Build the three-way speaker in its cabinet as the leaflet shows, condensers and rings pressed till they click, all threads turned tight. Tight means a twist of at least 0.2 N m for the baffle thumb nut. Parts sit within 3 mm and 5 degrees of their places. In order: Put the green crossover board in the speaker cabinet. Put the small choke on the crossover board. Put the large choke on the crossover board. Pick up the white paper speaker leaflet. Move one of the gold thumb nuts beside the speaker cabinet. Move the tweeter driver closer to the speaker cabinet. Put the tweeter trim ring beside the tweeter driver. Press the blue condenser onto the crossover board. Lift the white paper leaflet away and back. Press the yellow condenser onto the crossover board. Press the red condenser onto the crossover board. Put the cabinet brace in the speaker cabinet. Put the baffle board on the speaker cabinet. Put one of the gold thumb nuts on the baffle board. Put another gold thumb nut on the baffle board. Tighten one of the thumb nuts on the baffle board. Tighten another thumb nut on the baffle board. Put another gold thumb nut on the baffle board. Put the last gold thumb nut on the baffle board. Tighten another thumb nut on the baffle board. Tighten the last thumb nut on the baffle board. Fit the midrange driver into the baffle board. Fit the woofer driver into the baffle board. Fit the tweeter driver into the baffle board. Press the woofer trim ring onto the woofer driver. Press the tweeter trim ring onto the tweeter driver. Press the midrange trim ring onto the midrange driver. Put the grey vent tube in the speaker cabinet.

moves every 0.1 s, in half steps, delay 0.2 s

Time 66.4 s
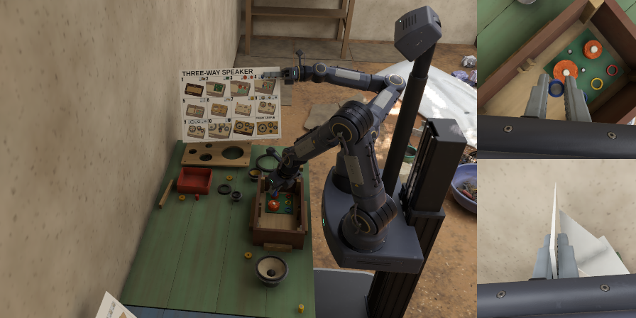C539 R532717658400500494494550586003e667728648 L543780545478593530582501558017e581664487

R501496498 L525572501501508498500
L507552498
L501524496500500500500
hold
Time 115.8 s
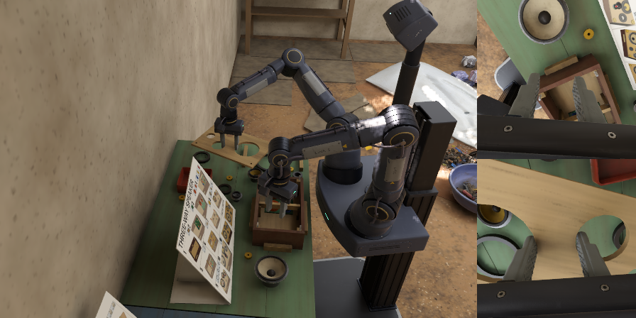C539 R500775602503600501405502532044e559697647 L532746483500600500421500561037e606662477

R549498420502536501500
R549498420502536501500e484486467
R551498421501538498500
R551498421501538498500
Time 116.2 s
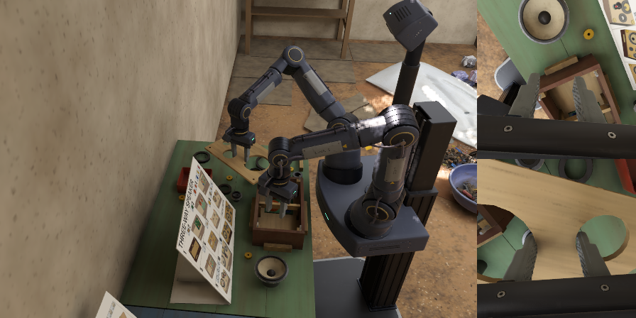C539 R510776584503600502418501557044e557692639 L532746483500600500421500561037e606662477

R551498421502536499500
R551500419502536499500
R551500419502536499500e475496449
R551498421501538498500
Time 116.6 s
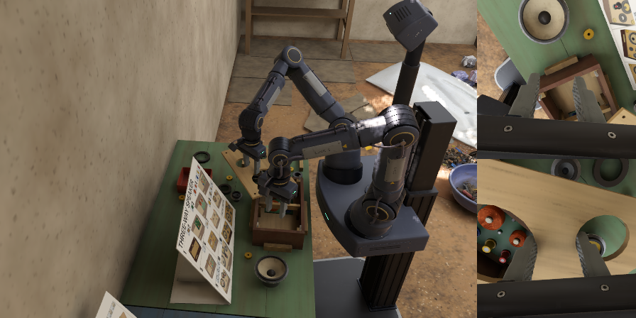C539 R521776567504600502438501578044e553689629 L532746483500600500421500561037e606662477

R550498423501536498500
R550498423501536498500
R547498428501534498500
R537498442501528498500e484502452
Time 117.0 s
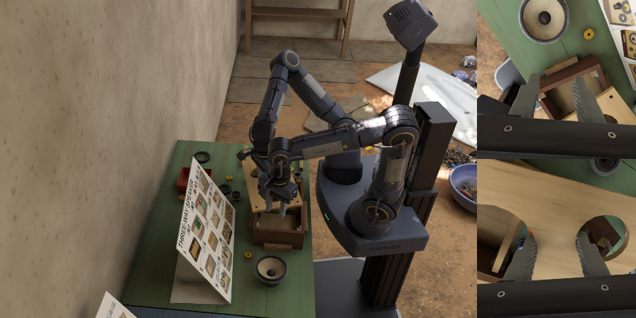C539 R532776550506600502462500593044e548687616 L532746483500600500421500561037e607662477

R522498465501516498500
R510498488
hold
hold
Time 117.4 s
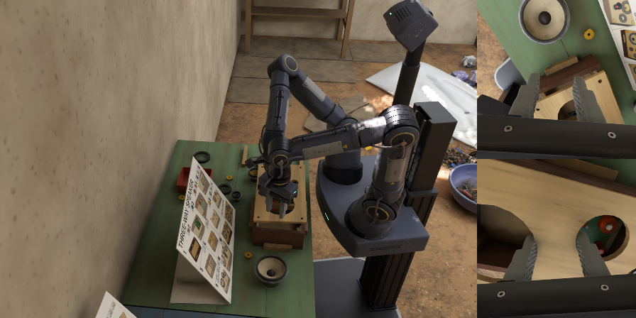C539 R538777539507600502478499598044e546688609 L532746483500600500421500561037e606662477

hold
hold
R501498502
R501498504
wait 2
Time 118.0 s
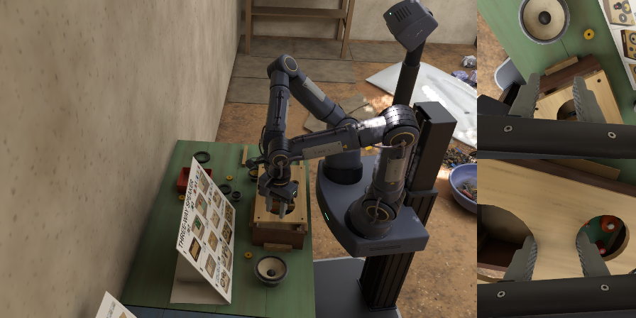C539 R538777539507600502478500598044e546688609 L532746483500600500421500561037e606662477

hold
R502502501499500504500
R502508501498500506500
R501510502498500508500
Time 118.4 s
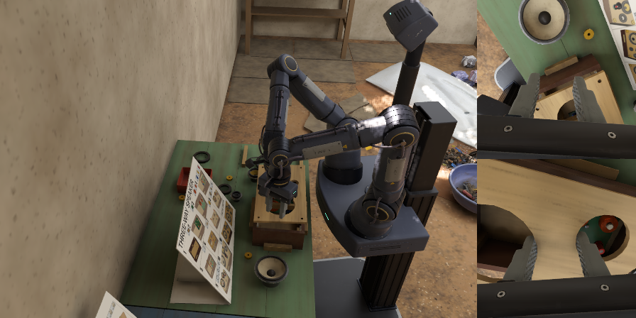C539 R538777540506600502478500598044e547687609 L532746483500600500421500561037e606662477

R501510502498500508500
R501506502
hold
hold
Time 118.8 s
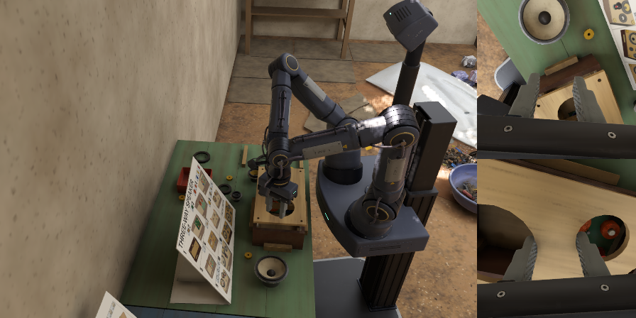C539 R538780540501600500478500598044e547686609 L532746483500600500421500561037e606662477

hold
R503500503
R503506503499502502500
R503508503
R502508501500500500500
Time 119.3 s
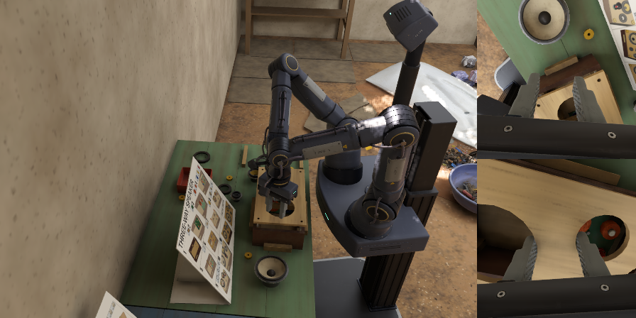C539 R538780540501600500479500598044e547687609 L532746483500600500421500561037e606662477

R502510501
R502510501
hold
hold
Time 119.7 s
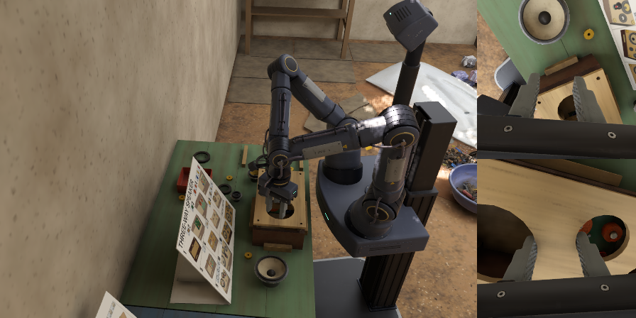C539 R538783540501600501478500598044e546687608 L532746483500600500421500561037e606662477

hold
R502510501
R502522501
R502522501
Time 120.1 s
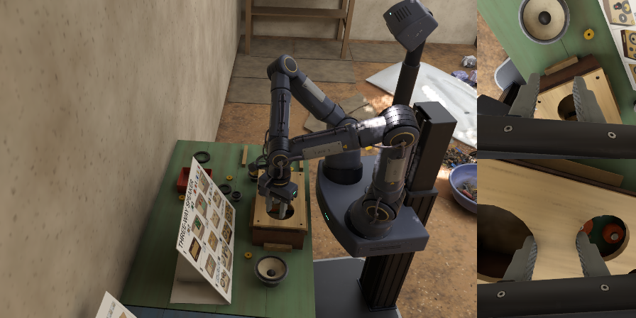C539 R538784540500600500479500598044e546688608 L532746483500600500421500561037e606662477

R501512502
R502504501
hold
hold
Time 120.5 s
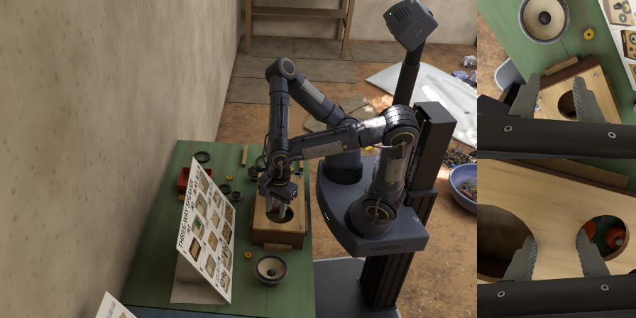C539 R538788540501600500479500598044e544689607 L532746483500600500421500561037e606662477

R504502501500500500510
R504502501500500500509
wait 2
R502500501
hold
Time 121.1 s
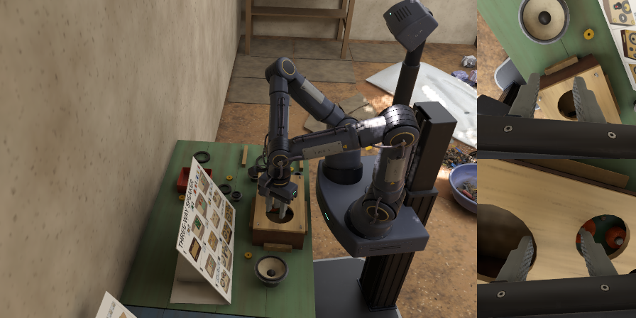C539 R538788540501600500479500598053e544689607 L532746483500600500421500561037e606662477

R503482505 L490508506
R505452512500498500500e521482522 L471524515
R513444535499492502500e537472546 L452540522
R526464571500486500500e552468566 L441552527
R536484597500480500500e565468580 L440564529
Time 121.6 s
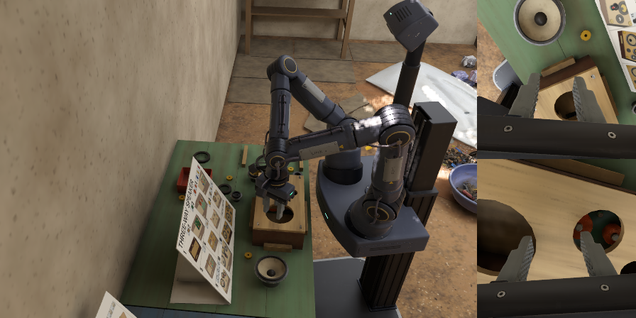C539 R539782542500600500477500597053e549686612 L528750485500600500421500561037e599663481

R538498604500478500500e572472578 L449574525
R542506605500478500500e582474570 L462584517
R540508602500480500500e591474560 L476590510
R540508602502480501500 L488594507
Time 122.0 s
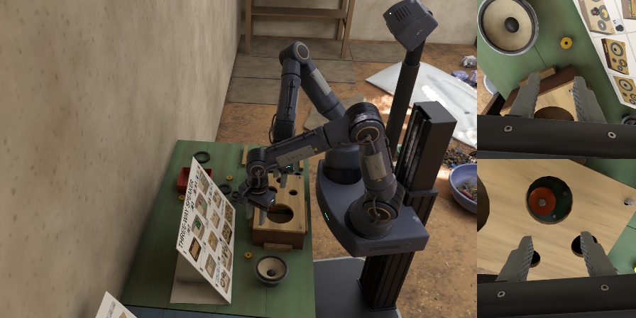C539 R546779563500600500463500593053e565679629 L515765490500600500421501561037e582668488

R540510604502478499500 L495596503
R538510602501478498500 L500584500
R539510606500478500500 L502572499
R540516602500478500500 L502546499
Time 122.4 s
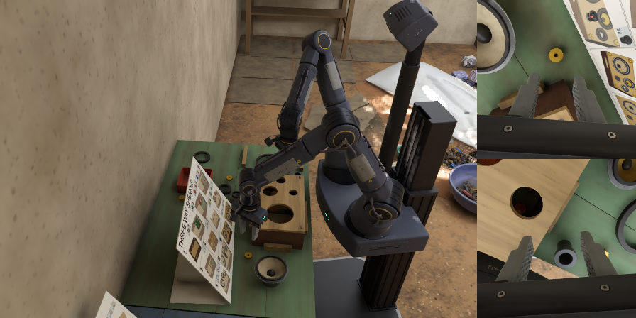C539 R554781585500600500449500586053e590671635 L512786492500600500421500561037e570676491

R539528598502478501500 L502520499
R529544576502482501500 L502504499
R515556542502488499500
R506550514500492500500
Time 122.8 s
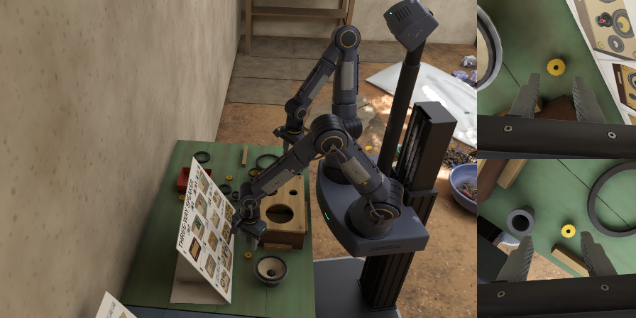C539 R562787607499600500436500577053e603665627 L512794491500600500421500561037e566678491

hold
R502504499 L502498499
hold
hold
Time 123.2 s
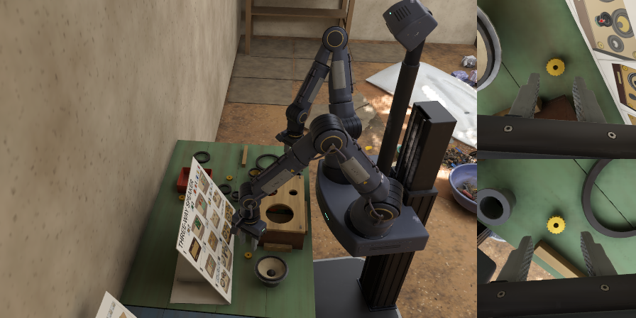C539 R563795610500600499433500574053e597670636 L512794492500600500421500561037e566678491

hold
R501498498500500500484 L502522501
L502546501
L502556499
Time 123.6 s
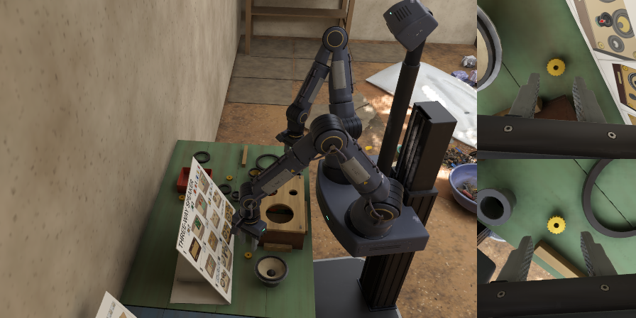C539 R563795610500600500433500574053e597670636 L512795491500600500421500561037e565679491

R502504501 L501550498
R501524498 L502536499
R499544496502500499500e440552558 L502522501
R499550498e435560557
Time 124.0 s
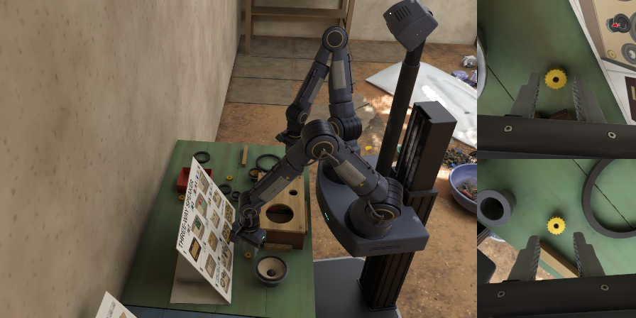C539 R563796610500600500433500574037e594673640 L512806491500600500421500561037e559685492

R500548500e442554544 L500502500
R502534499499500502500e459538528
R503522497
L502498499
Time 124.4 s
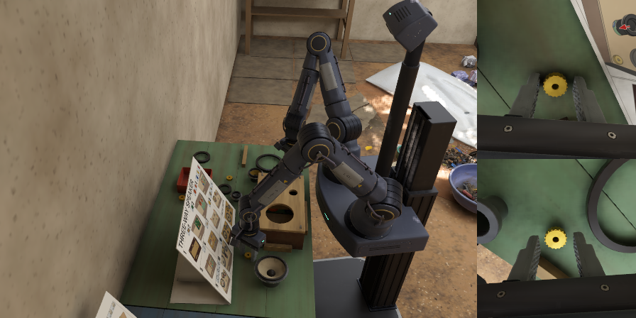C539 R563806610501600500433500574037e582684649 L512808492500600500421500561037e558686492

hold
R502498501
hold
hold
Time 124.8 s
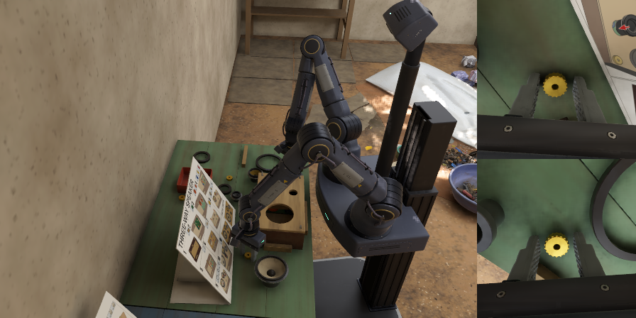C539 R563808609500600500433500574037e581685650 L512808492500600500421500561037e558686492

hold
hold
L503498497
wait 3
R501500498500500500462 L500500500500500500462
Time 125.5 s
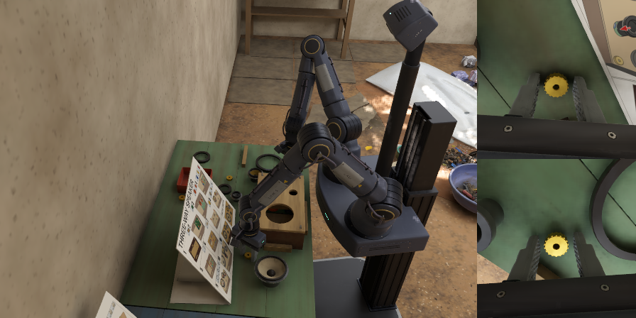C539 R563808610500600500433500574037e581685650 L513808491500600500421500561037e558686492

hold
hold
L502498499
hold
hold
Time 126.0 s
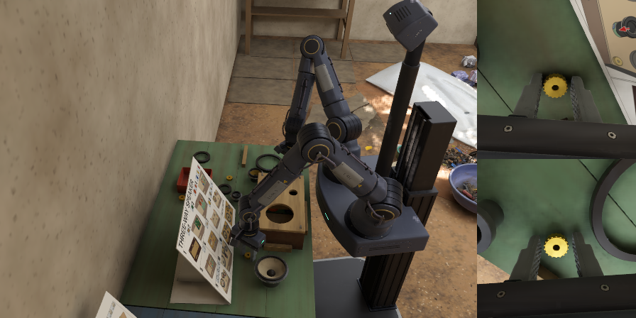C539 R562808609500600500433500574025e580685650 L512808491500600500421500561024e558686492

hold
hold
R502480501 L502484499
R502450501 L502456499
R505432491500486500500 L504428501500494500500
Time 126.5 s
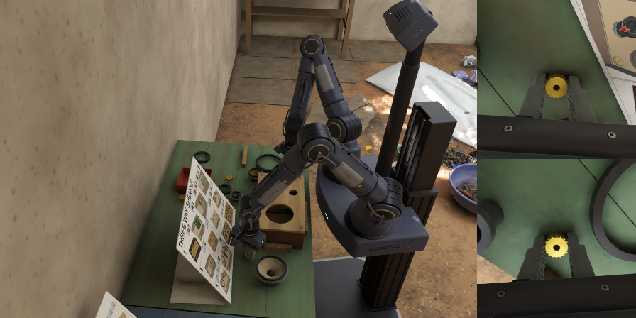C539 R562807610500600500433500574024e582683649 L512807491500600500421500561024e559685492

R505430481500458500500 L507412506500482500500
R504436470500436500500 L510408515500462500500
R504446462500426500500 L515416527500442500500
R505454454500420500500 L524424542500430500500
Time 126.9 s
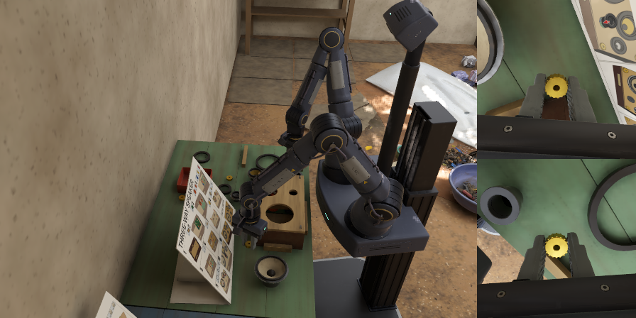C539 R563793606500600501415499553024e597670635 L513790493500600500413500549024e569676493

R506464448499420498500 L531434552500426500500
R507466444499418498500 L532444557500428500500
R505468443498418499500 L529456552500438500500
R506470441498418499500e494502507 L521470535500456500500
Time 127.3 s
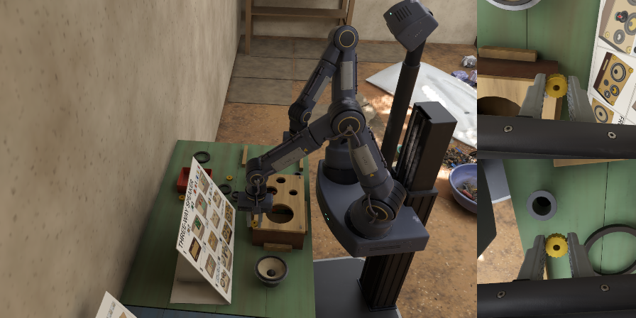C539 R564784595500600501400500496024e603665627 L519775503499600500400499498024e581668502

R506472441498418499500e479512525 L512486516
R506472441500418500500e461520537
R506470440500418500500e443528542
R506470441500420500500e429532539 L502498501500500500500
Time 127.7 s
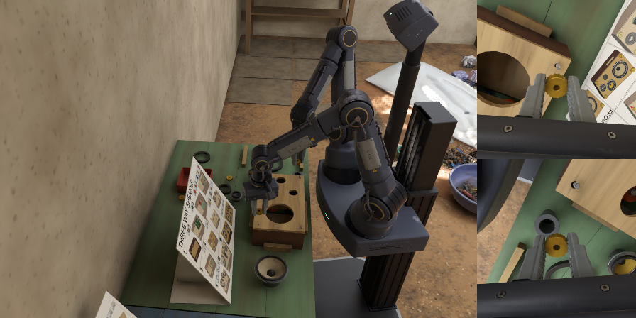C539 R565778583500600500421500439024e599667631 L522771508500600500402500478024e586667505

R507474444498424499500e422532526 L502498501
R506480456498442499500e436526513
R503490480500474500500e470512504
Re491504502
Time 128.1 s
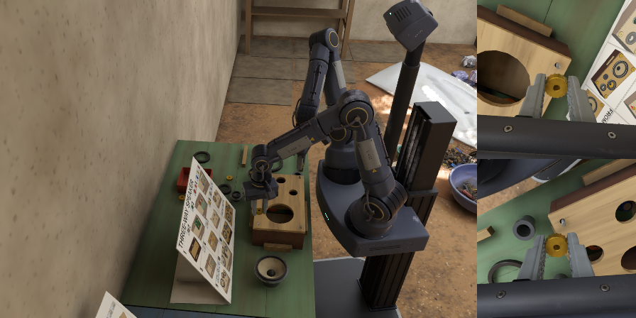C539 R566772571500600500464500407024e584674636 L522771508500600499402500478024e586667505

hold
hold
R501516498495500486500 L498516499487500496500
R499532498490500475500 L496534501473500493500
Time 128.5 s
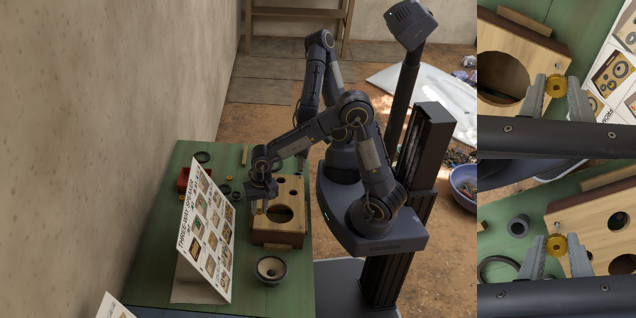C539 R566772571500600500466500406024e583674637 L522771508500600500402500478024e586667505

R496538501489500472500 L495540505469500493500
R499536502490500476500 L499536504474500495500
R502528501495500486500 L502526501486500498500
R502518499 L502518499
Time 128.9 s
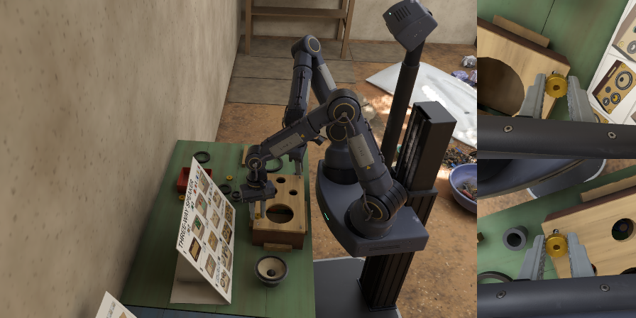C539 R565780571519598493467499406024e569685642 L521779509505598480402500478024e580673519

R505508495 L504508495
R507502496501500504500 L504502493502500501500
R509502496503500511500 L504500493512500503500
R504502499507500521500 L503502497521500506500
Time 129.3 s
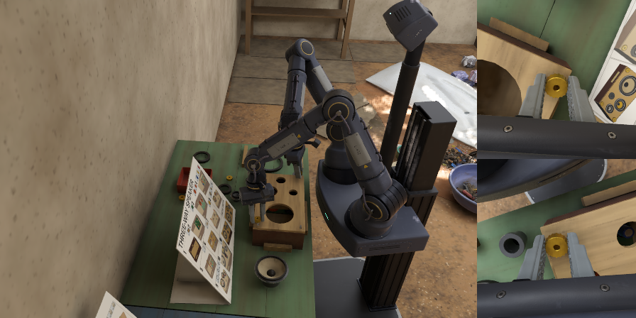C539 R566782571520598492467500406024e567686642 L521782508505597478402500478024e578674520

R502500499511500528500 L502502499529500506500
R500500500511500528500 L502500501529500506500
R500498500506500516500 L500498500519500505500
hold
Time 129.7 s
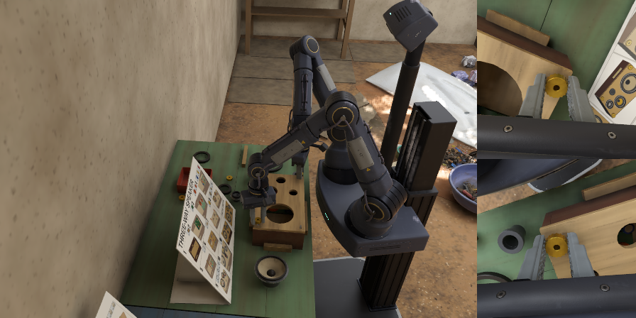C539 R566783571502600499467500406024e570679635 L521782508501600497402500478024e579671509

R502498501499500502500
hold
hold
R502508501 L502506501
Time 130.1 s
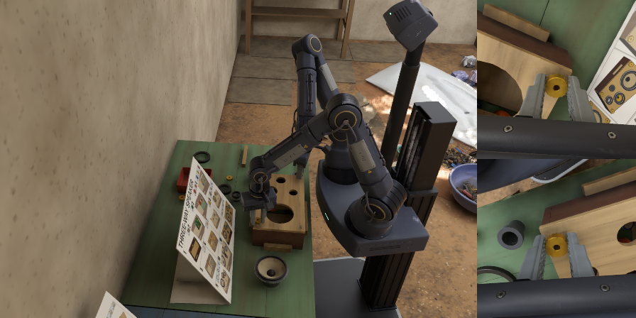C539 R566782571499600499467499406024e571678634 L521782508500600500402500478024e579671507

R502514501 L502512501
R502510499 L502510501
hold
hold
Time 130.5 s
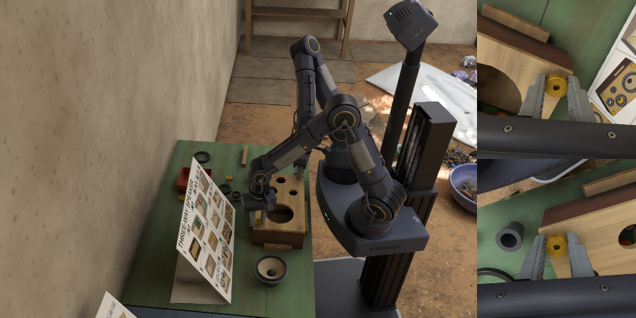C539 R566784571499600499467499406024e569679634 L521784508500600500402500478024e578671507

R502504501500544500500 L501502502500546500500
R502504501501588498500 L501502502500590500500
R502504501501604498500e516480480 L502502501500606500500
R502504501500608500500 L502502501501610498500
